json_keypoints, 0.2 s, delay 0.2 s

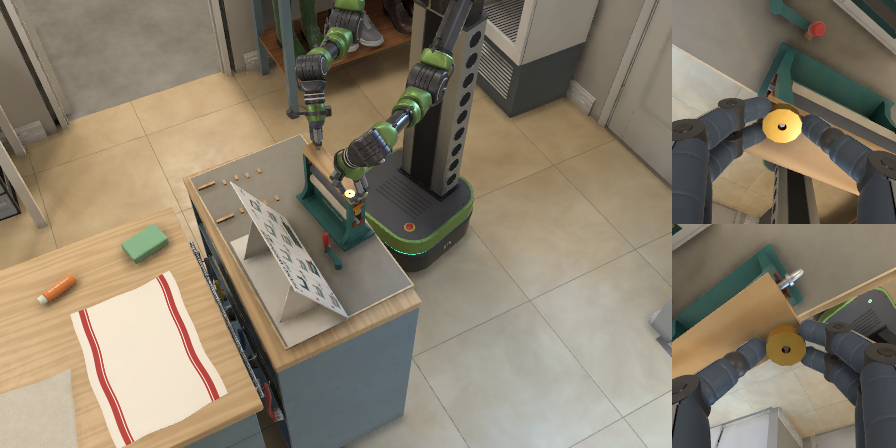R 630 122 1106, 0 -1 -100, -60 -80 0, 24, tips 0 -22 144, 12 20 146, -12 19 146. L 706 341 1107, 0 0 -100, 23 -97 0, 23, tips 0 21 144, 12 -18 146, -12 -20 146. Base. Camera 1569 1249 2571, -41 -46 -79, -73 68 -2
{"right": {"points": [629.9, 122.4, 1226.2, 643.2, 139.4, 1106.1, 616.8, 104.0, 1106.2], "thumb": [0.0, -21.9, 144.3], "index": [11.5, 19.6, 146.2], "middle": [-11.5, 19.2, 146.2]}, "left": {"points": [705.7, 340.7, 1227.0, 710.7, 320.3, 1106.9, 700.8, 362.0, 1107.0], "thumb": [0.0, 21.2, 144.0], "index": [11.5, -17.9, 145.9], "middle": [-11.5, -19.8, 146.2]}, "base": [0.0, 0.0, 0.000]}

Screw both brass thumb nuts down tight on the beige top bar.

{"right": {"points": [628.3, 122.2, 1226.5, 621.0, 143.2, 1106.4, 635.7, 100.7, 1106.5], "thumb": [0.0, -22.6, 144.2], "index": [11.5, 19.6, 146.0], "middle": [-11.5, 19.3, 146.0]}, "left": {"points": [706.4, 342.3, 1227.1, 726.4, 334.3, 1107.1, 685.3, 349.8, 1107.2], "thumb": [0.0, 21.6, 143.8], "index": [11.5, -18.3, 145.6], "middle": [-11.5, -20.2, 146.0]}}
